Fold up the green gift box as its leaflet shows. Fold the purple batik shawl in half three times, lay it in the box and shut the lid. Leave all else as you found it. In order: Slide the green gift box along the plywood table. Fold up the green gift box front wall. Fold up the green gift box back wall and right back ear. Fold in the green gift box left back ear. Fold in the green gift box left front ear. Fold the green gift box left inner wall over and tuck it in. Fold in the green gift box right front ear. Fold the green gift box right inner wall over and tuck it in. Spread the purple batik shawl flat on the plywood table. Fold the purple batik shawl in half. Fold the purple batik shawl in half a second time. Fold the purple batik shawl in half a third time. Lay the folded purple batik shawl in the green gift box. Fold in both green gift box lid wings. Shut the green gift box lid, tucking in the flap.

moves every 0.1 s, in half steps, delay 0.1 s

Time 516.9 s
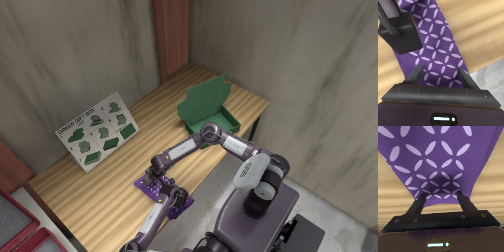C551 R448825414469591526436500423079e530723416 L486825384487592537594500534088e451757298

R506466499503496506500 L501468494507508505500
R506478499 L499478496
hold
hold
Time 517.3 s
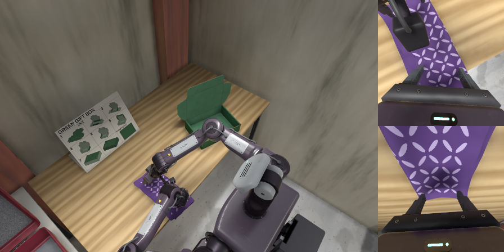C551 R448820414466590527437500422079e532720419 L486820383486590540595501531088e450755296

hold
L502500498502500500500
hold
R500502500 L502502500
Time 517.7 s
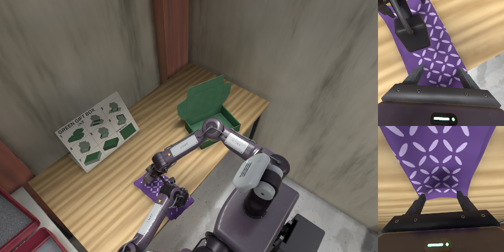C551 R448820414466590527437500422079e532720419 L486820383486590541595501531088e450755296

hold
hold
R502500500
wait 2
R506490499499500504475 L499492496503508504466
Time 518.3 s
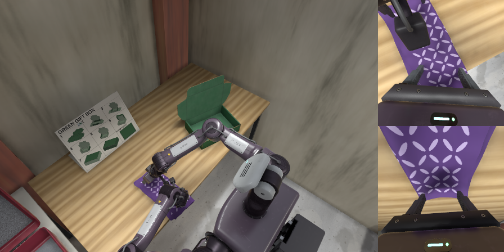C551 R448820414466590527437500422079e532720419 L486820384486590541595501531088e450756296

R514480498499498510500 L495484493505518507500
R520476495500496512500 L495482491506520511500
R521478493500496512500 L497484492508522511500
R523480495500498512500 L495484493507524509500e487480465
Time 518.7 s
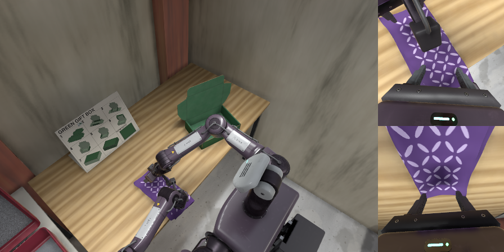C551 R450816414461588526439496421067e536717423 L485817382486588545598505521070e448754292

R527486492500498512500 L492486489507522509500e487478461
R531488492496498515500 L494490487508522513500
R537490491492498517500 L496492484510524515500
R547492487490500517500 L495492480510524515500
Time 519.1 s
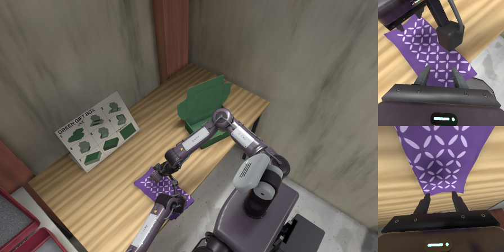C551 R456812412451584524441488420054e544715430 L483814380487584552599513504054e446750283

R552494485488500518500 L497494478510524517500
R558494482488500518500e569500533 L499496476510526517500
R562496479488500518500 L500494474512526516500
R563498475487498520500e587526532 L502494469513526518500
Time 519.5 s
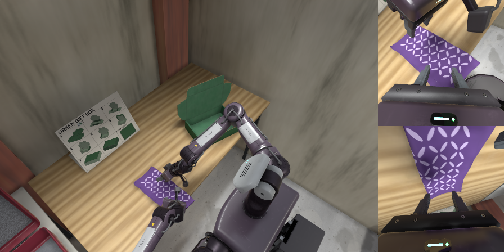C551 R469810409439578516444472422054e563715439 L482812375488578562595527484054e446745266

R563500473487498520500e605548528 L502496469513528518500
R565502471485502520500e609560517 L502498471513528518500e514480440
R562502467481506521500e610562507 L504498471513528520500
R564502465479508521500e608560495 L506498473515524522500
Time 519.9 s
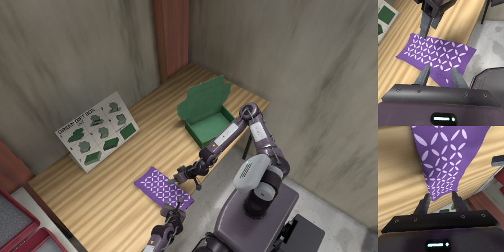C551 R481810404429570509448458426054e581723444 L482811369491571569587540470054e448742256

R569504462477510521500e607560483 L508502473515520524500
R571504460477510521500e600552476 L510502472516516526500
R569504462477508523500e581542471 L512504472518514528500
R565506463477510523500e567534473 L514506470518514528500
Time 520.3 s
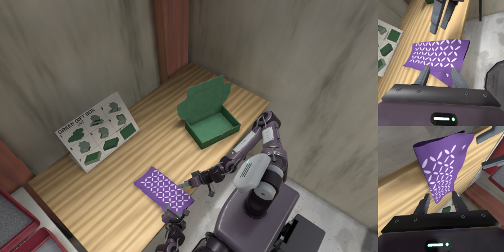C551 R496810396420560504451438439054e604735441 L484811363491562578573558463054e453741246

R562506463477510523500e553528474 L512506470518512528500
R554508466477508523500e539526476 L514506472518512528500
R547510471477510523500e526528480 L517506473518512528500
R537512475479510523500e514536482 L515508478516512528500
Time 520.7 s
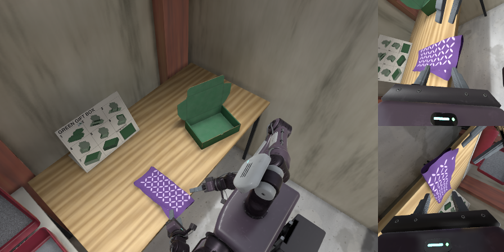C551 R510811389411546500459421455054e617741435 L487812357488549586555576465054e456744242

R529512478479510523500 L515510480516510528500
R526518480481512523500 L516512484518504526500
R524522483481512523500 L514516486520498526500
R518526483483512523500 L514522486519496524500
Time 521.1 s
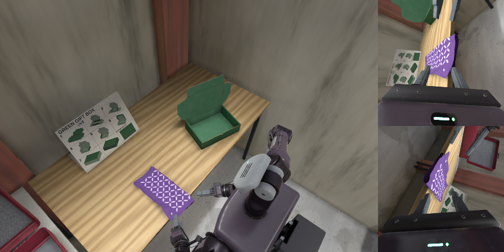C551 R517814384405530502471409472054e618750432 L490813352485535593535589472054e458749242

R514528486483512523500 L512526486517494524500
R509526491485510520500e497556462 L509526491517494524500
R503526495487510520500e506550459 L507526495517494522500e536554513
R501526496489510520500e504548457 L506526497517494518500e543552504
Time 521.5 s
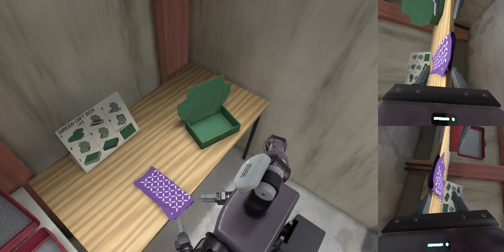C551 R520820381401513508486402488054e616765423 L493819350476516596516598488054e465765248

R499526496492508517500e502546457 L502528500514492516500e545548504
R496526499492508515500e502542457 L501526504514492514500e545546506
R494526499492508515500e502540455 L503526504514492512500e547544506
R494526499494506515500e504538453 L503528506512492512500e549540505
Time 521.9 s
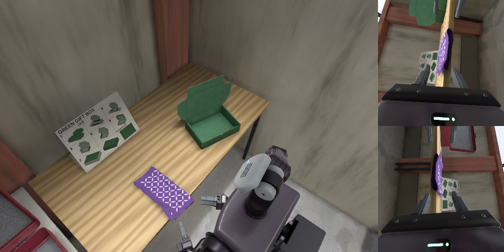C551 R520824381401501513498400495054e616772416 L493824350470503595506600499054e473773249

R494524501494506513500e502532455 L501526506510494513500e547534506
R496516501e500520472 L501516504507496507500
R498506498498502502500
hold
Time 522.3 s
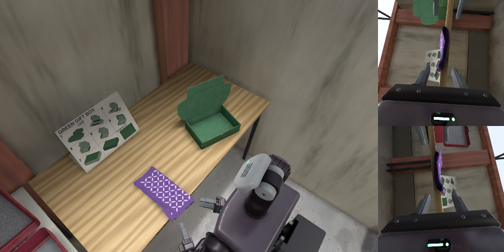C551 R518829381402493517507400499054e617779407 L493829351466493594497600507054e482780250

R500502500
hold
hold
R500502500 L498502500
L496504501
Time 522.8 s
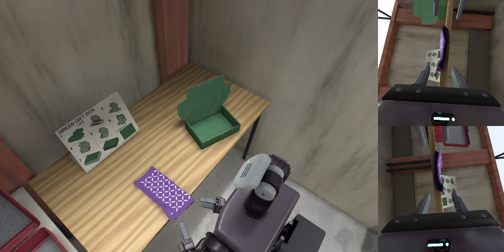C551 R518829381402493518507400499054e617779407 L493829351466493594497600507054e482780250

R500502500 L498504500
hold
R500502500
hold
R496502501 L501500504
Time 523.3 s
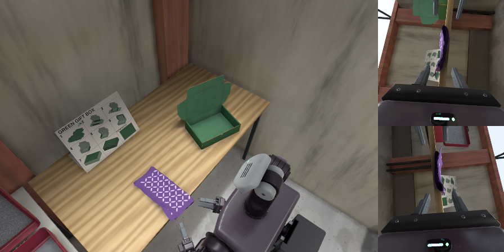C551 R518829381402493518507400499054e616779407 L493829351466493594497600507054e482780250

R488500502 L498500512e502500498
R480500503e503502494 L493500519e506502497
R474500504e505502491 L493500523e510502497
R472500504502500500500 L492498527e510504497
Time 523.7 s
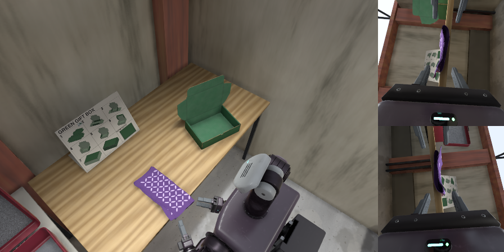C551 R515829382402493518507400499054e616780407 L492829355466493594497600507054e483781250

R470498504 L490498530e506504501
R469498506 L490498530
R470498504 L490500528
R474500504 L491500525
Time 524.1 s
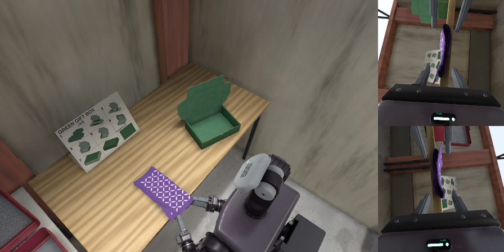C551 R508828383402493518507400498054e614781406 L490828361466493594497600507054e484782251

R478500503500498500500 L493498521
R486500502 L496500513
hold
hold
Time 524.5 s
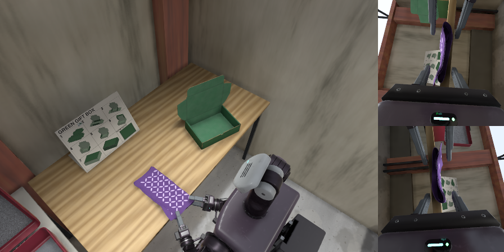C551 R503828384402493517507400499054e612782407 L488828365466493594497600507054e484783253

hold
R500502500
R500502500500500500460 L500502500500500500460
R500502500500500500460 L500502500500500500460
R500500498500500500460 L500500502500500500460
hold
R502502500500500500460
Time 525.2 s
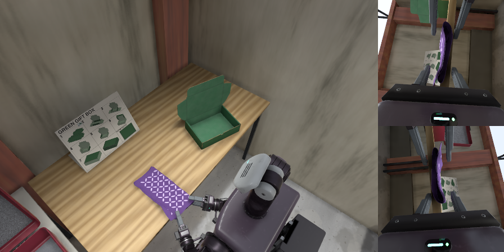C551 R503828383402493517507400499042e612782407 L488828366466493594498600506052e484783253

R502502500500500500465 L502502498500500500460
L502502498500500500470
hold
hold
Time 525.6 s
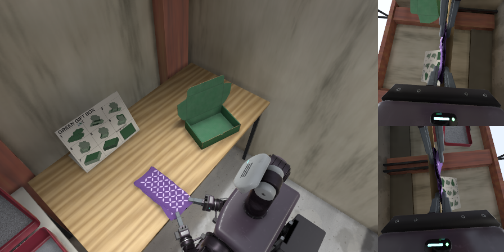C551 R503828383402493517507400499005e612781407 L488828365466493594498600506014e484783253

hold
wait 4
L500502500
R498500500 L500500502
L500500502
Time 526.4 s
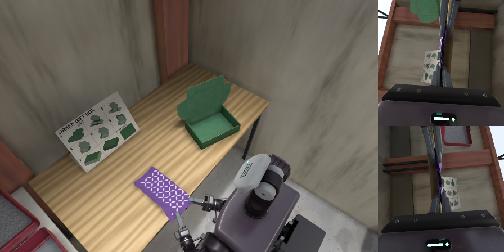C551 R503828384402493517507400499005e612781407 L488827366466493594498600506004e483783254

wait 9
R500500498
hold
hold
R502502498
hold
R500500500500502498500 L500500500
R498494502495502493500 L498492502495500495500
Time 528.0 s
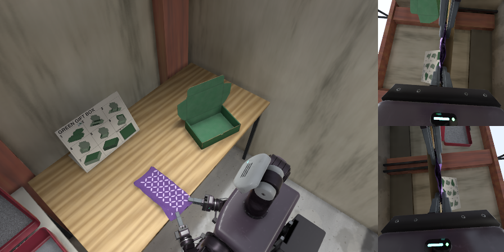C551 R503827383402493517507400499005e612782407 L488827366466493594498600506004e483783254

R496486503490500489500 L495486505490500487500
R493482505488500486500 L493482507486500484500
R491482507485500482500 L491480507486500484500
R489482510483498480500 L486476512485500482500
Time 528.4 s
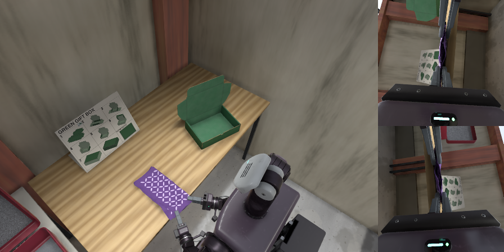C551 R502824384402502518499400505005e614778411 L487825367466503594506600499005e480779251

R488480512483498480500 L486482512483500480500
R484478514481500478500 L486480512481500478500
R484478514481500476500 L484478514481500476500
R482478515481500476500 L482478517481502476500
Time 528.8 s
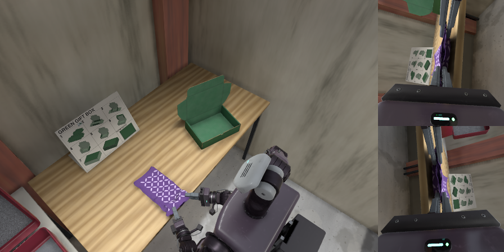C551 R499820387403520516483403518005e616771417 L484820369467520592521597487004e474773248

R482478515479500477500 L482478517481502476500
R482478515479500477500 L482478515478500475500
R482478515481498476500 L482478517479500477500
R480476515481498476500 L480476517481500476500
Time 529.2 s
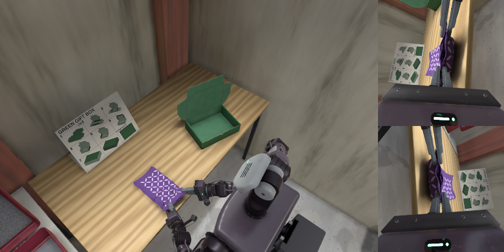C551 R494814390409539512467412533005e616764424 L480814373473539588538588472004e467766247

R480476517481500476500 L480476517481500476500
R480478517481500478500e480464531 L482478517481502478500
R480478517481500478500 L480478517481502478500
R482480517483498478500 L480480517483500480500e468476531
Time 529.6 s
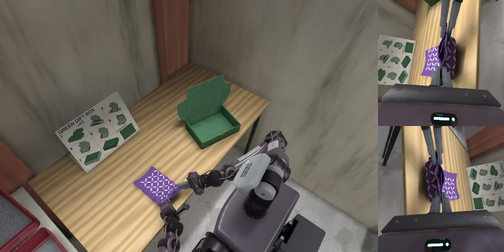C551 R490809394417555505453424545005e613756431 L475809377481555581552576461004e460759248

R482482517483498480500 L482480515483500480500e471482536
R482484517483500482500 L482482515483502482500
R484484514485500482500 L482484515483500482500
R484486512488500484500 L484486514486500484500
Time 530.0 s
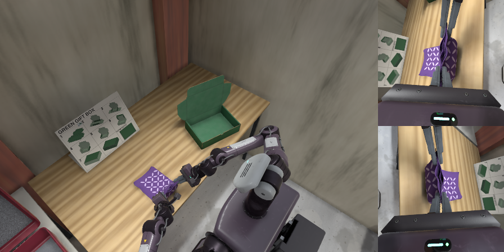C551 R485804399425567497443438553005e606752435 L470804381490567574562562452004e454755256

R484486514488500486500 L486486512488500486500
R486486514490500487500 L486486512488500488500
R488486512490500487500 L486486512490500489500
R487488510490500489500 L488488512490500489500
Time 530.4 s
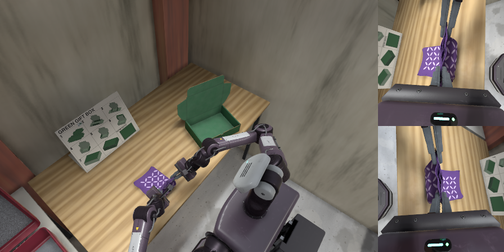C551 R481801402433574491436450559005e597751437 L466800384498574567569550447004e450754264

R487492508493500491500 L489492510493500491500
R493496505 L495496505
hold
hold
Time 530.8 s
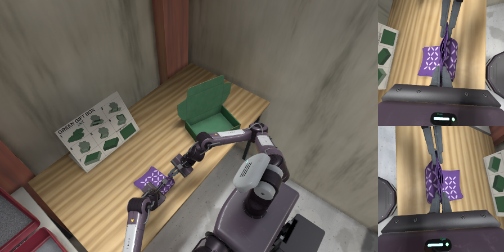C551 R478798404438578487433457561005e591750438 L463798387502577563571543445004e449753270

hold
hold
R493504505495498495500 L493504505495502495500
R486506512490498489500 L486508512490502489500
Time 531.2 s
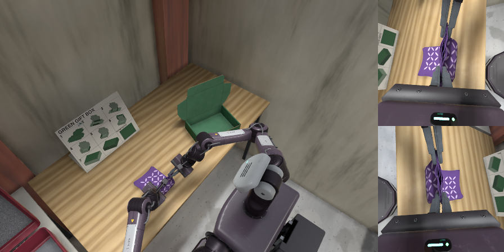C551 R478798404438578487434457561005e591750438 L463798387502577563571543445004e449753270

R480508517488498488500 L480510517488500488500
R480512517488500488500 L478512519486500488500
R480514517490500487500 L478514519488500488500
R478518519490500487500 L478518519490500487500
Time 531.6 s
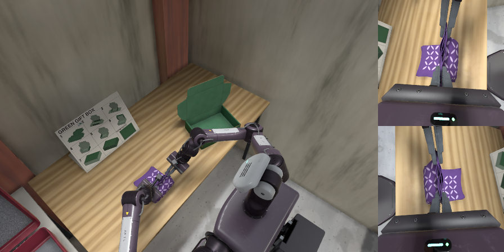C551 R474800408445581480430468563005e584750438 L459800390510582557574532441004e447752278

R476522519490500489500 L476522519490500489500
R476526519492500489500 L476524519491500491500
R478528519493500491500 L476528519493500491500
R478530519493500491500 L476530519493498491500
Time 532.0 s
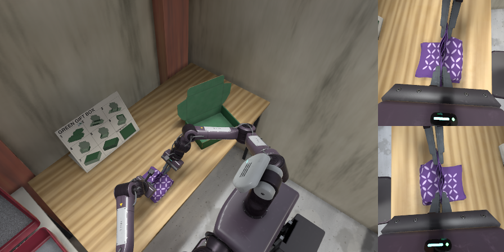C551 R469805412453584474427479565005e575750437 L454805395517585550577521439004e447752287

R478532519493500491500 L476530519493498491500
R476530519493500491500 L476530519493500493500
R478530517493500493500 L476530519493500493500
R478528517495500493500 L476528519493500493500
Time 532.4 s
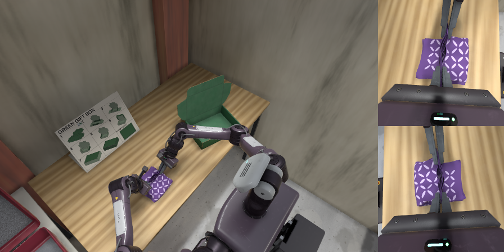C551 R463811417459586469426488566005e565750434 L448811400523586546578512438004e448752296

R480526517495502493500 L478526517493500493500
R480524517495500493500 L478526517493500493500
R482524517495500495500 L480524515495500495500
R484522514495500495500 L482522515495500497500
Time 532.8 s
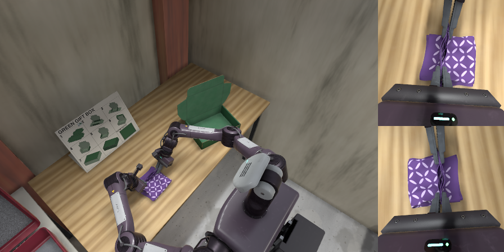C551 R458817421464586465425496567005e555749431 L443817404529587541578503438004e450749308

R486520512497500494500 L486520514495500497500
R487516510497500496500 L489516512497498496500
R495510505 L493510505
hold
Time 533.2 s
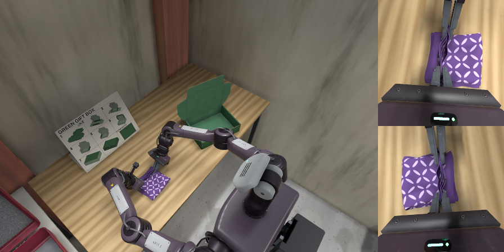C551 R454821424467586462425501566005e545746425 L439822407532587539578499438004e454746319

hold
hold
hold
hold
L504500497
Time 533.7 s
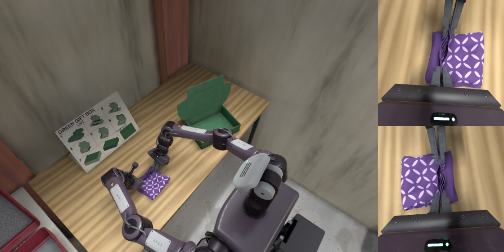C551 R454822424467586462425501567005e545746425 L438822407531587539579499438004e455745320

L503500495
hold
hold
hold
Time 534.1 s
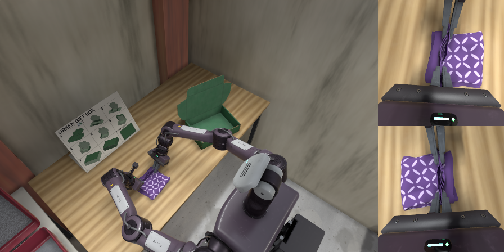C551 R454822424467586462425501567005e545746425 L438822407531587539579499438004e454746319

R502502500500500500511 L502500500500502500512
R500502500
R498502500 L500500500
R498502500 L498500500
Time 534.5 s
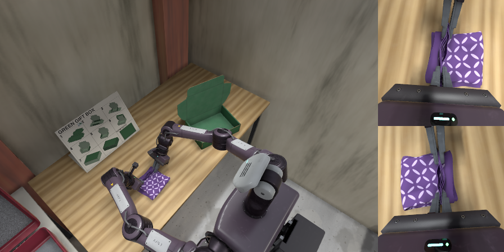C551 R454822424467586462425501567005e544746425 L438822407532587539578499438010e455745320

R498500500 L498500502
R498498500 L500500502
hold
hold
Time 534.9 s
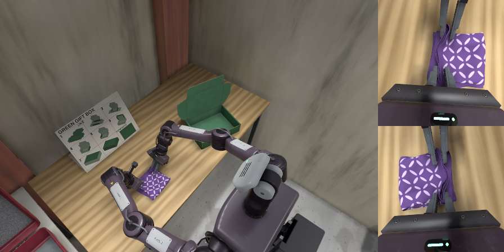C551 R453822425467586462425501567016e543745424 L438822408532587538578499438016e456744322

hold
L502500498
hold
hold
R504500497
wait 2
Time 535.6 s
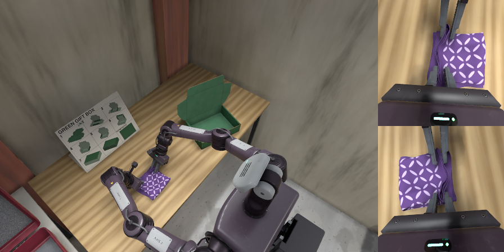C551 R453822425467586462425501567016e543745424 L437822408532587538578499438016e456744322

R502500498
R500500498500500500534 L502500498500498500534
R498498500502502500500 L500498500500498502500
R495498505504502501500 L496498503503500504500
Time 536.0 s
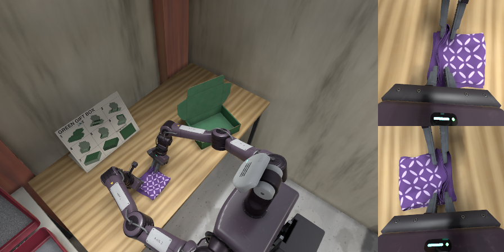C551 R453821425467587463426501567016e543745424 L437822408531587539579499438019e456744322

R493498507505500503500 L493496505503500504500
R493496507503500504500 L491496505503500504500
R491494507503500506500 L493496507505500503500
R491494507505500505500 L493494507505500505500
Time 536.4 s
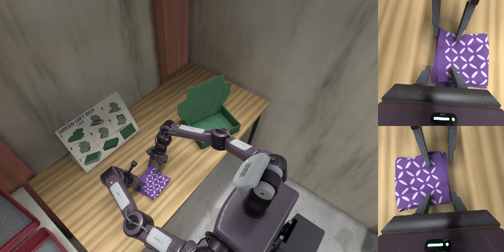C551 R451821426465587464426497567050e542744424 L435821410529587540579502438050e456744322

R495492507505500505500 L493490505505500505500
R497488505505500505500 L494486503505498505500
R498484502505500505500 L498484502505498505500
R498482500 L500484500
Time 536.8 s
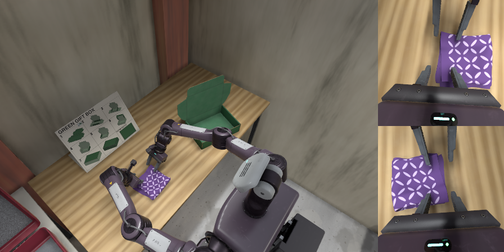C551 R449818428461586468426492567050e544744425 L434818411525586544579508439050e454744320

L502490498502500502500
R502496498 L502496498
hold
hold
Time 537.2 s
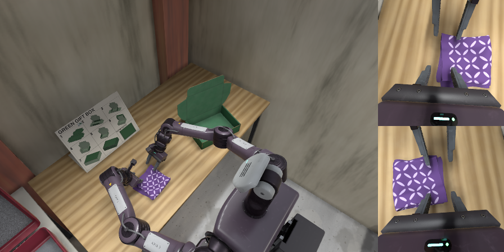C551 R449816428461586468426491567050e545744426 L433816411524586545579510439050e453744317

hold
hold
R499498496505500503500 L504498501503502504500
R499494494509500507500 L506494503503502510500
R501490494514500510500 L508490503506500513500
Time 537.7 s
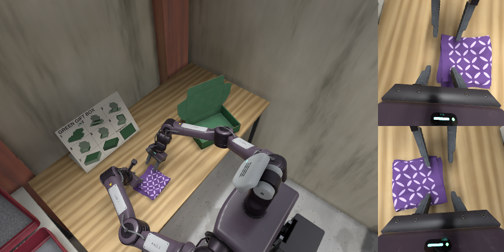C551 R449816428459586471426487566050e548745428 L434816412522586546578513438050e452745315

R499490492516500512500 L508488501508500517500
R499492490516500512500 L510492501511500519500
R497492490518500514500 L510492501511500521500
R499494490520500515500 L514494498511500523500
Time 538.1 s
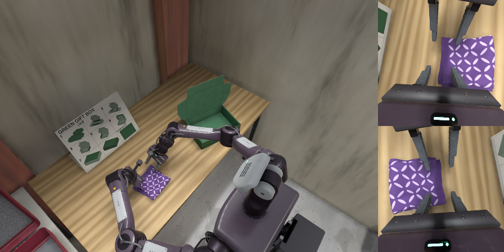C551 R448813426450585482428471564050e556748431 L436813412509585552575528440050e449749305

R500494488523500517500 L516494496513500522500
R502498488525500519500 L517498492513500524500
R502500488523500517500 L519500489513500524500
R510502483516500512500e529506506 L524502485511500519500
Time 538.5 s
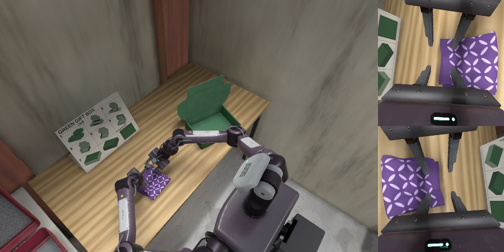C551 R448813424440580497433452557050e565752433 L439812411494580560568547444050e449753295

R519504477509500509500e527504506 L529504478506502511500
R529510474505500505500 L533508473503502506500
R536516471 L536516469502500502500
R527520478500500500500 L527520476
